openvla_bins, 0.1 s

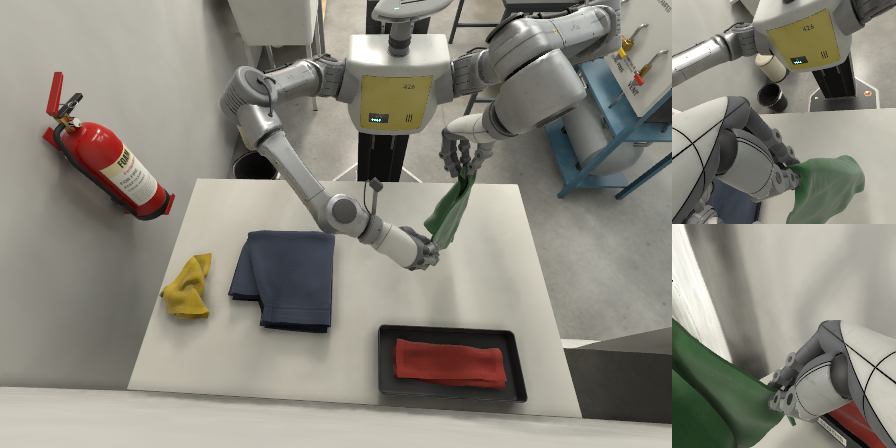R 217 51 710, 73 8 68, 50 61 -61, 0, tips 17 40 135, 26 55 136, 6 55 135, -11 51 132. L 263 -117 642, 16 63 76, 53 59 -61, 0, tips 16 -38 135, 25 -54 136, 7 -54 137, -12 -51 131. Base. Camera 919, -4 -49 -87

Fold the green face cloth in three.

124 129 127 123 120 124 0 128 128 128 128 128 128 128 128 128 128 128 128 124 127 133 127 129 129 0 128 128 128 128 128 128 128 128 128 128 128 128 128 128 128
